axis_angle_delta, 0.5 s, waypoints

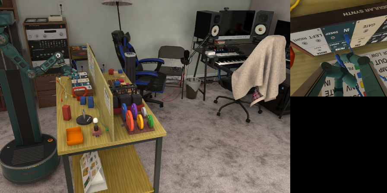R 43 513 956, -12 67 -73, -76 42 50, 20, tips 0 28 104, 12 7 150, -11 7 150. Base. Camera 2136 408 1792, -84 31 -45, 33 94 3

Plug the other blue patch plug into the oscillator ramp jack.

position: -14.8 6.2 -1.7; rotation: -0.03 0.89 -0.46 18.6; gripper: 0.5; thumb: 0.0 0.0 0.0; index: -1.3 -0.8 -0.8; middle: 1.3 -0.8 -0.8
base: 0.0 0.0 0.0
